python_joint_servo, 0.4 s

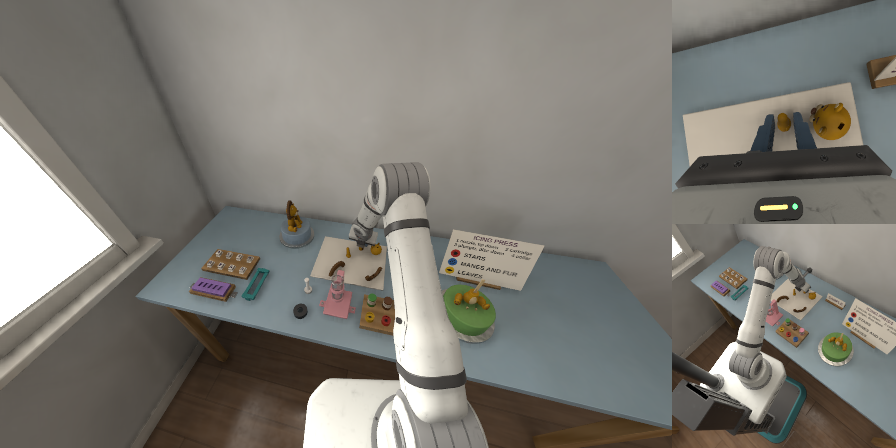R joints -7 49 98 134 -10 69, 713 52 49, 44 -7 -89, -29 -95 -7, 25. Torso joints 538. Base. Camera 8 152 778, 75 2 -66, 3 -100 0
arm.servo_j([-0.121, 0.861, 1.714, 2.339, -0.171, 1.199])
arm.gripper.move(0.025)
torso.move(0.538)
base.move(0.000, 0.000, 0.000)

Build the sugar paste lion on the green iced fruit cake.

arm.servo_j([-0.122, 0.860, 1.713, 2.343, -0.172, 1.195])
arm.gripper.move(0.012)
